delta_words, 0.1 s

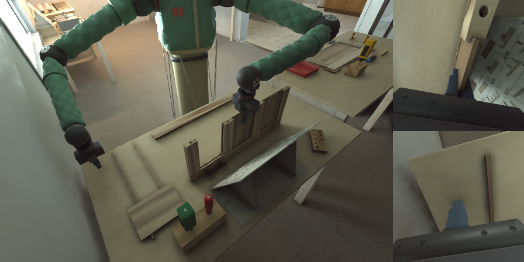R -523 739 564, 0 100 0, 82 0 57, 0. L 168 584 664, 0 100 0, 59 0 -81, 5. Base. Camera 782, -5 69 72, 100 7 0

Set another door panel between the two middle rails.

R right 0 open 1 L down 3 close 5 B500500500
